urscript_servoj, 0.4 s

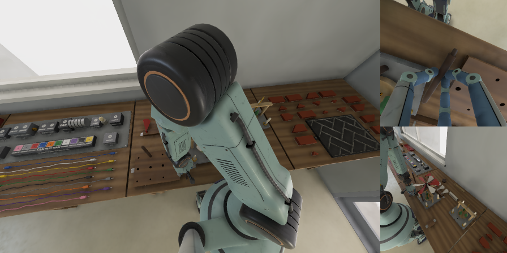R joints -48 35 142 -73 7 39, 197 204 44, 3 -7 -100, 15 99 -7, 10, tips 0 -20 147, 9 6 144, -4 6 145. Torso joints 318. Base. Camera 35 200 754, 51 -7 -86, -15 -99 0
servoj([-0.8294, 0.6070, 2.4831, -1.2804, 0.1265, 0.6892])
rq_move(238)
set_thumb([0.000, -0.020, 0.147])
set_index([0.009, 0.006, 0.144])
set_middle([-0.004, 0.006, 0.145])
set_torso([0.318])
set_base([0.000, 0.000, 0.0000])

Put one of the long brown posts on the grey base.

servoj([-0.8606, 0.5590, 2.4490, -0.6958, 0.2275, 0.1308])
rq_move(255)
set_thumb([0.000, -0.010, 0.143])
set_index([0.004, 0.003, 0.141])
set_middle([0.003, -0.002, 0.140])
